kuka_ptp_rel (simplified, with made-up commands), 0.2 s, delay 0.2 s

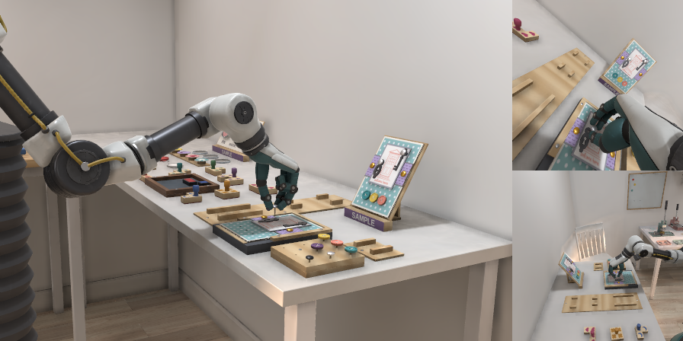R joints 26 17 86 10 -75 10, 572 -367 62, 0 0 -100, 98 -20 0, 8, tips 15 34 124, 24 58 125, 6 56 125, -10 41 62, -22 40 57. Torso joints 354. Base. Camera -246 -1261 379, 64 74 -20, 76 -65 1

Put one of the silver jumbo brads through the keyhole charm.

PTP_REL {A1 -0.08, A2 -0.02, A3 -0.28, A4 -0.01, A5 0.35, A6 -0.04}
GRIP(0.0)
SET_thumb({thumb_x 0.8, thumb_y 1.3, thumb_z -0.2})
